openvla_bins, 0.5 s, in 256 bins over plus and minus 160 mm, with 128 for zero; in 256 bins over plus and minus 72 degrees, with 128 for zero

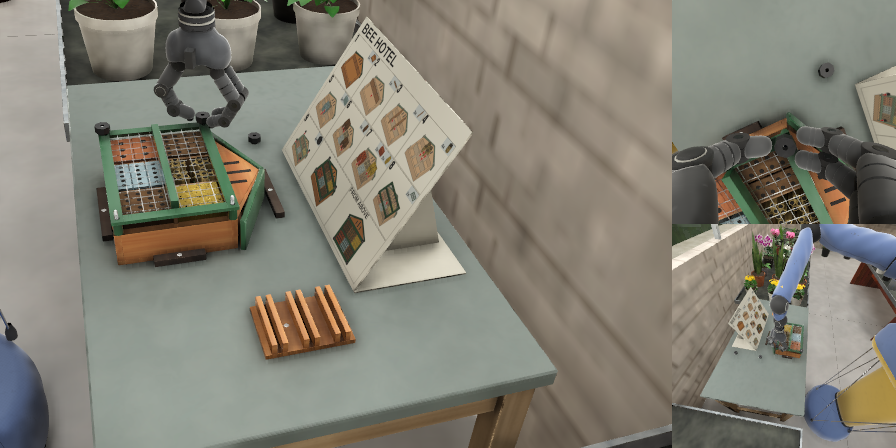R -241 -188 1328, -6 79 61, 98 16 -10, 27, tips 0 -25 159, 15 24 160, -15 24 160. Base. Camera 754, 7 -80 -60

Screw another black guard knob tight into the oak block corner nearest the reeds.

128 129 128 126 152 147 23 128 130 128 128 120 128 128 121 128 128 128 128
